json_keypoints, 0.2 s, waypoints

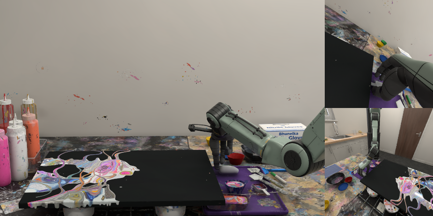R 720 -205 54, 3 -7 -100, 47 -88 7, 29, tips 19 32 148, 31 80 150, 8 80 149, -14 48 80. Camera -254 1140 672, 66 -71 -24, -73 -68 0
{"arm": {"points": [715.4, -197.0, 173.9, 708.2, -183.6, 52.4, 730.9, -226.5, 56.0], "thumb": [19.5, 32.3, 148.3], "index": [30.8, 80.1, 149.7], "middle": [8.0, 80.2, 149.4], "ring": [-13.5, 48.3, 80.0]}}

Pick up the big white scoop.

{"arm": {"points": [713.3, -200.3, 187.8, 701.1, -178.8, 65.6, 733.2, -237.6, 70.6], "thumb": [19.5, 21.3, 148.3], "index": [30.8, 90.1, 149.7], "middle": [8.0, 90.2, 149.4], "ring": [-13.5, 48.4, 80.0]}}
